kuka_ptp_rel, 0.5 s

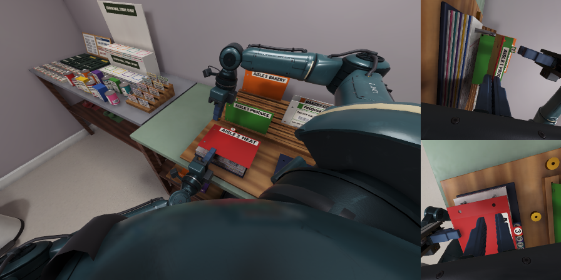R joints 86 71 -86 107 95 -83 12, 433 -321 159, 5 17 -98, 41 -90 -13, 16. L joints 48 6 -103 94 120 35 -160, 347 -237 84, 44 -90 0, 0 0 100, 2. Torso joints 390. Base. Head -35 49. Camera 93 -45 515, 54 -38 -75, -58 -81 0

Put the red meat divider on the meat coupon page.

R: PTP_REL {A1 1.77, A2 17.19, A3 5.15, A4 1.82, A5 3.77, A6 -4.07, A7 -14.87}
L: PTP_REL {A1 -0.83, A2 0.46, A3 0.45, A4 -2.69, A5 -4.56, A6 -1.69, A7 4.42}
L: GRIP(0.0)
